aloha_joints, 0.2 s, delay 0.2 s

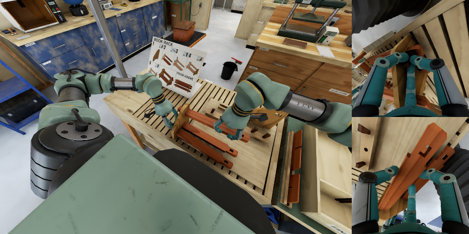R joints 86 13 -87 110 -135 114 60, 422 11 159, 7 0 -100, -100 3 -7, 41, tips 0 -35 147, 20 16 144, -19 16 144. L joints 49 71 -67 121 -106 75 109, 356 252 75, -5 -49 -87, 2 87 -49, 6, tips 0 8 145, 13 -6 146, -11 -5 146. Torso joints 487. Base. Camera 87 44 613, 48 33 -81, 57 -82 0
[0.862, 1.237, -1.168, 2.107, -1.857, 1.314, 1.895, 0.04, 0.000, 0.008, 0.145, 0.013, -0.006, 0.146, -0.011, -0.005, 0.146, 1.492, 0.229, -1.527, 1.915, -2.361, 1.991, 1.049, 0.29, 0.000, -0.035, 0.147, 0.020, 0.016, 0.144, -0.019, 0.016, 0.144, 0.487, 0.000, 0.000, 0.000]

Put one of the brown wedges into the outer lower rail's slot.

[0.856, 1.243, -1.166, 2.100, -1.846, 1.307, 1.880, 0.08, 0.000, 0.012, 0.145, 0.015, -0.008, 0.146, -0.014, -0.007, 0.146, 1.494, 0.229, -1.527, 1.915, -2.361, 1.992, 1.048, 0.18, 0.000, -0.021, 0.143, 0.018, 0.006, 0.142, -0.017, 0.007, 0.142, 0.487, 0.000, 0.000, 0.000]
